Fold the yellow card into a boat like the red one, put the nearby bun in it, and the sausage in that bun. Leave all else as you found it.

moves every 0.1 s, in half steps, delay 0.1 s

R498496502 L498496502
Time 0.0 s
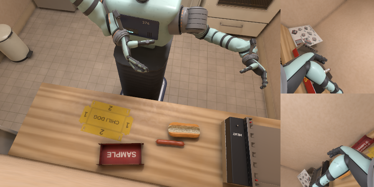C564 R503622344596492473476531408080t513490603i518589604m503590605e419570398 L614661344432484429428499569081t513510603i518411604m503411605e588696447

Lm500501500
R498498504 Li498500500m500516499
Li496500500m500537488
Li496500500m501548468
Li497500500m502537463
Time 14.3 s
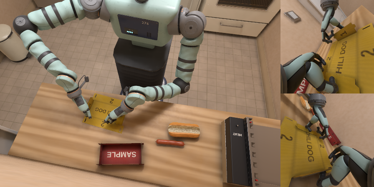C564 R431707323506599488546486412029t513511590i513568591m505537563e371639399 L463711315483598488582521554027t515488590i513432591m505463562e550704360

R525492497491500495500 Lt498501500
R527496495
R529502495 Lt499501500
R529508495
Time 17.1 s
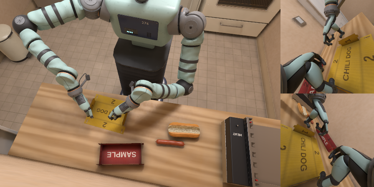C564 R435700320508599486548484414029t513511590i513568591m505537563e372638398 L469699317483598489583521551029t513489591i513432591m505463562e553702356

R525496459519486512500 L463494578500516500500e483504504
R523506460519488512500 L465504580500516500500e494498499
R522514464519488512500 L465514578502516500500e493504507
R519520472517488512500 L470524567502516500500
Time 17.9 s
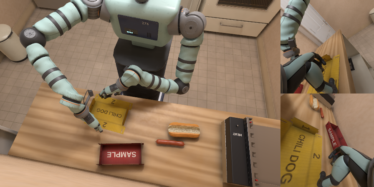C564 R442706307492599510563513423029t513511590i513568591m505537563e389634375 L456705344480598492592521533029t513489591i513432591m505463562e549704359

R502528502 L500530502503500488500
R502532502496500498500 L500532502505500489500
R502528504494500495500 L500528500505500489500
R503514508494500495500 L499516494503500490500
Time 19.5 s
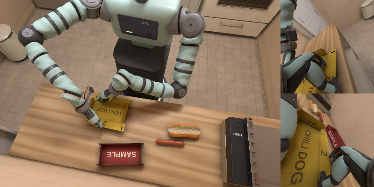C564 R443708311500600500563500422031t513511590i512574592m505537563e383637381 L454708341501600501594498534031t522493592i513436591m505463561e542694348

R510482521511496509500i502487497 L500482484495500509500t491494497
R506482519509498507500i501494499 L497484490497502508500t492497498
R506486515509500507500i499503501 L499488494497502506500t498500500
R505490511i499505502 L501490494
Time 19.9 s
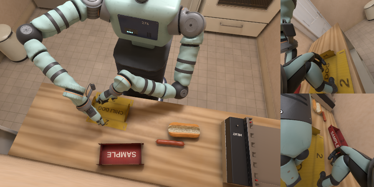C564 R444705315494599508563510423026t513511590i514562590m505537563e385632379 L453706337496600498594504533027t513487590i513432591m505463562e544694348

R503492506504498502500i499505501 L502492496500500504500
R500498498 L504496504499500506500
R499502488498500500500 L504500515497500506500
R498508484 L506506519497500506500
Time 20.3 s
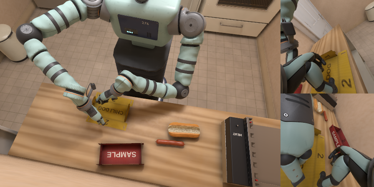C564 R444705315492599510563513424028t513511590i513567591m505537563e386631378 L453705337493600497594508533028t513489591i513432591m505463562e545694348

R496510479 L508510521497500508500
R493510471502500500500 L512510532497500512500
R492512465504500502500 L514508540496500514500
R495516473504500504500e525514477 L511512529494500513500
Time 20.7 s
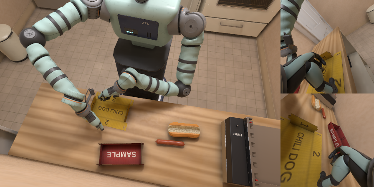C564 R443707309492599511563514424029t513511590i513568591m505537563e388634376 L455707343485599495593515533028t513489591i513432591m505463562e549699352

R498518486504500504500 L508516517494500515500
R500514496504500504500 L504514504497500512500
R503510506504500504500 L500512496497500506500
R504506515498500500500 L497506490500500500500
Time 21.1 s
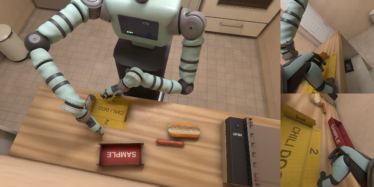C564 R442711306489598514563518424029t513511590i513568591m505537563e392637372 L456711345477597492591525532028t513489591i513432591m505463562e554704358

R506502521494500497500 L494502483503500494500
R505498523494498495500 L492498483503504488500
R504494521494492495500 L494496485506508483500
R502488518491488491500 L494492485506510479500
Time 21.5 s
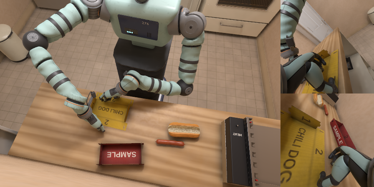C564 R443712310491599511564514425029t513511590i513568591m505537563e390637374 L455712342482598494593519531028t513489591i513432591m505463562e553702356

R502484518487488488500 L494486485506512479500
R502482518493488493500 L493480487504512486500
R504478517500490500500 L495478489500510500500
R508478519507490507500 L499476488497510512500
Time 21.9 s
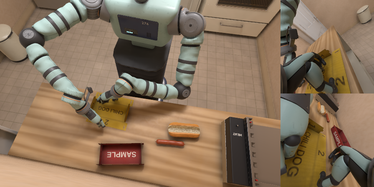C564 R443709313496600504571506430029t513511590i513568591m505537563e385637379 L453709338494600498597506523028t513489591i513432591m505463562e547694348

R510478519511492511500 L502476484496508518500
R510484519 L500484482496504518500
R508490519504498502500 L498490484498502516500
R504494519 L496492485
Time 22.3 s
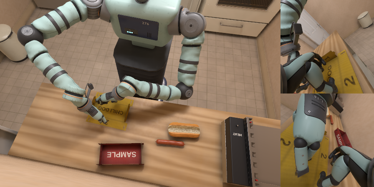C564 R445706317490599509574513434029t513511590i513568591m505537563e386634379 L452706335482598497597518518028t513489591i513432591m505463562e549694347

R504496519 L496496485
hold
R504498504
hold
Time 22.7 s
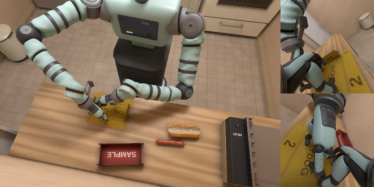C564 R445706319490599509574514434029t513511590i513568591m505537563e385633379 L451705332480598497596520518028t513489591i513432591m505463562e550694347

hold
R502496484500508500500 L512496534498488500500e503522523
R502496466500514500500 L523498565498476500500
R502500462498514500500 L524500571500474502500
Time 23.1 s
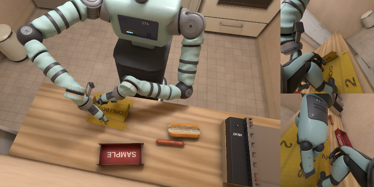C564 R445706317490599510572514432029t513511590i513568591m505537563e386633379 L453705337480598495595520524028t513489591i513432591m505463562e550696349

R502506468498514500500 L521506561500478500500
R501516478 L514518538503486494500
R499526490e511514489 L504528517505494489500
R500530498496500500500 L500532504506500487500
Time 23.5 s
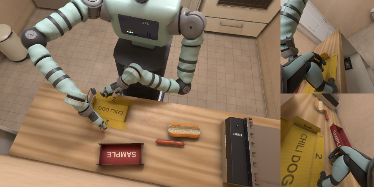C564 R445709310491599511566514426029t513511590i513568591m505537563e389635375 L457708347483598493591518537028t513489591i513432591m505463562e551703358

R500526502494500497500 L500528500505502489500
R502514504 L500516502503500492500
R502502504498500498500
hold
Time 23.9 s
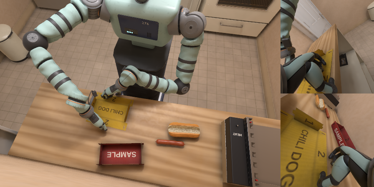C564 R445713310493599508566511426028t513511590i513567591m505537563e389638375 L457713347491599496592510537028t512488590i513432591m505463562e549703358

Lt501501500
Ri500500501
R501502506498500500500 L500500496500502500500t502502500
R503502512498502498500 L501500492500502498500
R504502519498502498500 L499500488500502496500
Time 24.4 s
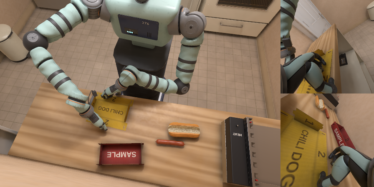C564 R445714310494600507566509426028t513511590i513567591m505537563e389638375 L457713347491600496592509537028t513488590i513432591m505463562e549703358

R504502521496500498500i500501502 L498500486502500496500
R501498512493500495500 L497498490505500491500t499501500
R501494506491500491500 L499494494504500486500
R500494496i500498501 L499492488t496499500
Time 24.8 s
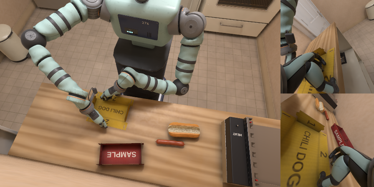C564 R445713313497600503566504425029t513511590i513570592m505537563e386638378 L456713345496600499593504537030t516490591i513432591m505463562e546701355

R499496488498498498500 L498492484500500498500
R500496486i501496499 L498496480t496498499
R500496486498500500500 L498496480500502498500t495498499
R501492494493500495500i501495498 L498492486503502492500t495497499
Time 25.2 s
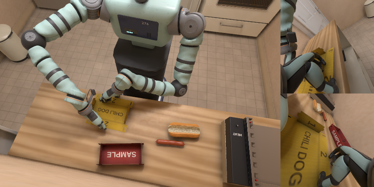C564 R445713310500600500566500425030t513511590i512571593m505537563e386640378 L456713342500600500593500537031t515491591i513432591m505463562e544699353

R502488504487498490500i501495498 L497488492506500487500t494497499e479472473
R503484510494498495500i501494498 L499482494503500494500e491476477
R505482513504500502500t500502500i501496500 L501480492498500504500t494496498
R507486511506498505500t500505499i501493499m500500498 L503484494497502506500t493496498
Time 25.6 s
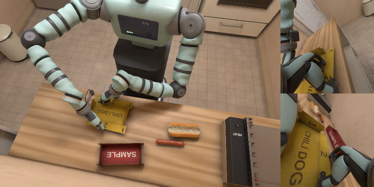C564 R444711309504600495565494425031t513511590i512572592m505537563e384640380 L455711340506600503593493537031t515491592i513432591m505463562e542695349

Rt501507499i502490499m500500497 Lt493495497
Lt493496497
Ri501492498m500500497 L500496496
Rt500501500m500500497
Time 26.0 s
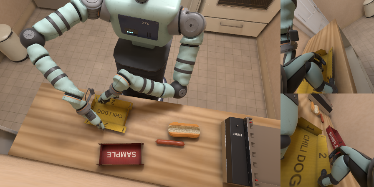C564 R445710309502600497566497425024t513517590i512570592m505537560e385638379 L455710340504600502593496536029t513489591i513432591m505463562e542695349

Rt500499500i501494498
Rt499493501i500498499m500500504
Ri500497499
R505496509504498502500m500500504 L501496494498500502500
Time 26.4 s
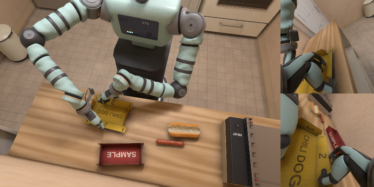C564 R445710309502600497566496425024t513516590i513570592m505537558e385638379 L455709340504600502593496536028t513489590i513432591m505463562e542695349

R507488511509498507500 L499488490497500506500t496498499
R508482515511498509500i501494500 L499484488497500510500
R510482517511498511500i501493500 L500484486497502510500
R508486519511498511500 L502486486497502508500
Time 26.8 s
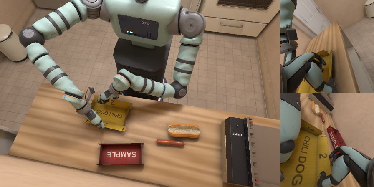C564 R445707310499600502566502424030t513511590i512571591m505537562e386636378 L455708339500600500593500537028t512488590i513432591m505463562e543695349

R508490519511498509500i501493499 L499490488497500506500
R506492517509498507500i501493499 L499492490497500506500t497500499
R504496515507498505500 L501494490497502506500
R501500506 L503496494497502506500t499501500
